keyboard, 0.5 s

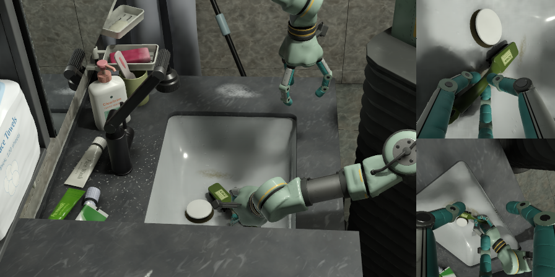R 156 929 1247, 0 100 0, 37 0 -93, 71, tips 0 -43 146, 38 22 147, -38 21 146. L 5 1188 1125, -33 74 59, -45 -67 59, 12, tips 0 11 146, 13 -10 148, -14 -8 148. Camera 1909, -4 65 76, 100 6 0

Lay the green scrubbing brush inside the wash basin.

L> z29 thumb 0 20 1 index 13 -6 -1 middle -12 -7 0
